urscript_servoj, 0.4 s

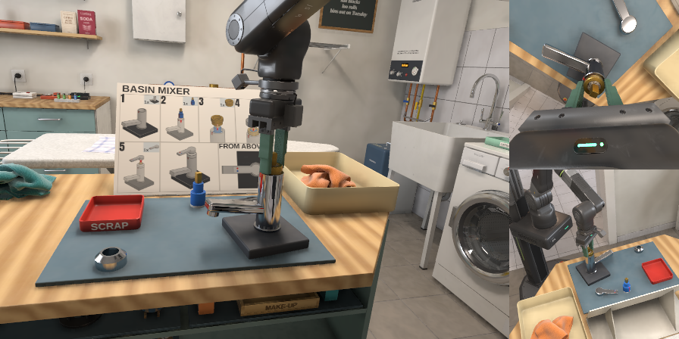R joints 16 34 84 0 63 161, 518 -203 157, -1 0 -100, 5 -100 0, 38. Torso joints 469. Camera 199 318 330, 54 -79 -29, -81 -58 6
servoj([0.2852, 0.5966, 1.4575, -0.0017, 1.0913, 2.8102])
rq_move(167)
set_torso([0.469])

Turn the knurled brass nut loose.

servoj([0.2825, 0.5967, 1.4574, -0.0055, 1.0899, 1.9659])
rq_move(254)
